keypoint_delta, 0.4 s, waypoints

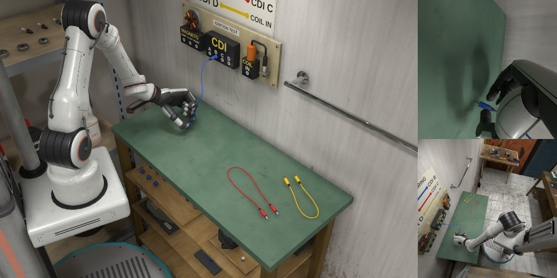R -91 1023 1354, 65 67 -37, 37 15 92, 9, tips 24 45 155, 25 89 157, 9 62 105, -14 57 94, -30 56 84. Base. Camera 1049, -1 63 78, 100 2 0

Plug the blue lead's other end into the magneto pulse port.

R501500500502501504499499496t500504500i500496500m500500500r500500499l500500499 B500500500
